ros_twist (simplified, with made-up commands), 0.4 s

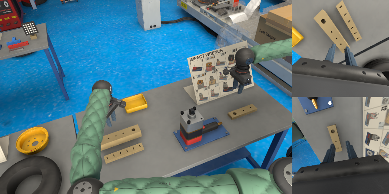R 611 -194 171, 0 0 -100, 98 -19 0, 34. L 795 483 187, -1 0 -100, -51 86 0, 29. Camera 3 675 1035, 66 -33 -67, -52 -85 -9

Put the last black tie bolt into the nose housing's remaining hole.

right_twist: {linear: {x: 0.000, y: 0.000, z: 0.000}, angular: {x: 0.00, y: 0.00, z: 0.00}}
right_gripper: {position: 0.034}
left_twist: {linear: {x: 0.073, y: 0.151, z: -0.023}, angular: {x: -0.01, y: -0.01, z: 0.62}}
left_gripper: {position: 0.029}
